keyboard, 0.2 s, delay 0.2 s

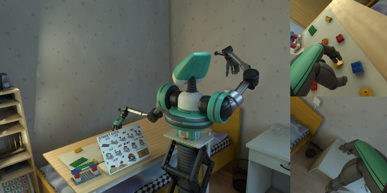R 666 369 1843, 0 100 0, 70 0 72, 96, tips 15 -12 123, 21 106 124, 4 106 125, -13 107 122, -28 104 102. L -295 893 1989, 1 100 0, 80 -1 60, 44, tips 15 -18 124, 24 -76 125, 7 -77 125, -10 -41 66, -21 -39 59. Base. Camera 971, -1 27 96, 100 4 0

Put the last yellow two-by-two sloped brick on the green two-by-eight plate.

L> x1 B 28 3 0.0
